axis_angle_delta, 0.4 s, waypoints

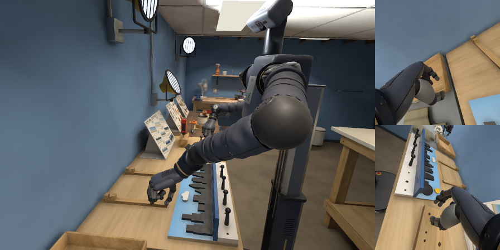R 261 -419 157, 0 3 -100, 46 89 3, 35, tips 15 22 124, 24 72 125, 6 72 125, -10 40 66, -21 39 60. L 442 317 183, 11 2 -99, -98 -18 -11, 19, tips 15 -23 124, 16 -70 125, 6 -43 74, -10 -40 66, -22 -39 60. Base. Camera 310 877 614, 8 -96 -27, -100 -9 4

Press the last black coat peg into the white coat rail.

right position: 3.9 -14.1 -1.4; rotation: -0.05 0.03 -1.00 22.2; gripper: 3.5; thumb: 0.0 0.0 0.0; index: 0.0 0.0 0.0; middle: 0.0 0.0 0.0; ring: 0.0 0.0 0.0; little: 0.0 0.0 0.0
left position: 0.0 0.0 0.0; gripper: 1.9; thumb: 0.0 0.1 0.0; index: 0.0 0.0 0.0; middle: 0.0 0.0 0.0; ring: 0.0 0.0 0.0; little: 0.0 0.0 0.0
base: 0.0 0.0 0.0
